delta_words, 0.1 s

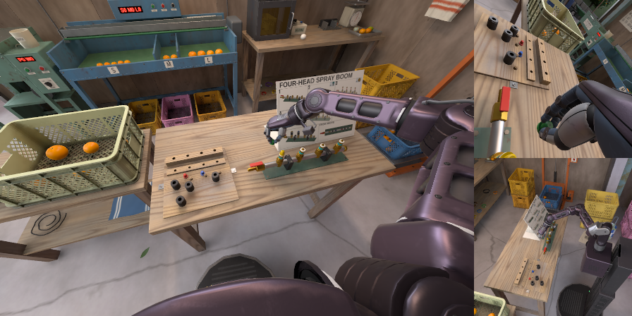R 133 424 415, 0 100 0, -94 -1 35, 5, tips 13 29 104, 20 46 106, 6 47 105, -8 35 48, -18 34 44. Base. Head -9 52. Camera 569, 0 79 61, 100 0 0

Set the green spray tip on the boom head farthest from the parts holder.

R right 55 up 4 away 8 cw 6 close 5t501509497i498494498m499496498r499501499l500501499 B500500500
